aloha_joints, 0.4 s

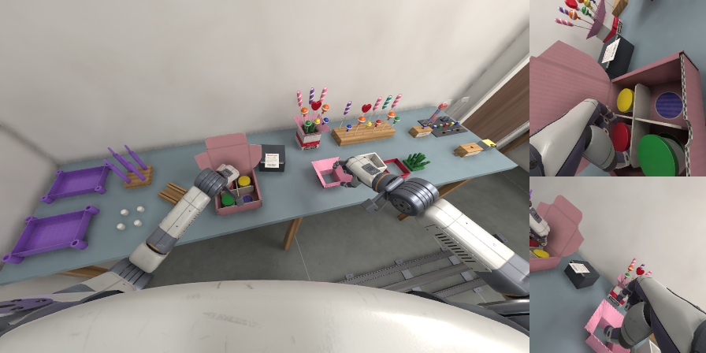R joints -11 60 -7 126 41 -30 16, 489 -260 172, 41 20 -89, 80 39 45, 31, tips 15 15 124, 15 78 125, 6 43 75, -10 40 67, -22 39 60. L joints 14 22 -32 108 5 -70 -1, 534 156 46, 19 32 -93, -85 52 0, 34, tips 15 -13 125, 15 -79 125, 7 -45 63, -10 -42 56, -22 -42 51. Torso joints 766. Base. Head 0 54. Camera 123 0 667, 59 0 -81, 0 -100 0
[0.239, 0.392, -0.565, 1.886, 0.083, -1.228, -0.009, 0.35, 0.015, -0.013, 0.125, 0.015, -0.079, 0.125, 0.007, -0.045, 0.063, -0.010, -0.042, 0.056, -0.022, -0.042, 0.051, -0.189, 1.041, -0.121, 2.196, 0.711, -0.526, 0.277, 0.32, 0.015, 0.015, 0.124, 0.015, 0.078, 0.125, 0.006, 0.043, 0.075, -0.010, 0.040, 0.067, -0.022, 0.039, 0.060, 0.766, 0.000, 0.000, 0.000, 0.002, 0.944]

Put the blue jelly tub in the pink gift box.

[0.240, 0.391, -0.565, 1.885, 0.084, -1.229, -0.009, 0.40, 0.015, -0.010, 0.125, 0.015, -0.083, 0.126, 0.007, -0.044, 0.072, -0.010, -0.042, 0.062, -0.021, -0.039, 0.057, -0.189, 1.041, -0.122, 2.196, 0.711, -0.526, 0.277, 0.32, 0.015, 0.015, 0.124, 0.015, 0.078, 0.125, 0.006, 0.044, 0.075, -0.010, 0.040, 0.067, -0.021, 0.039, 0.060, 0.766, 0.000, 0.000, 0.000, 0.004, 0.943]
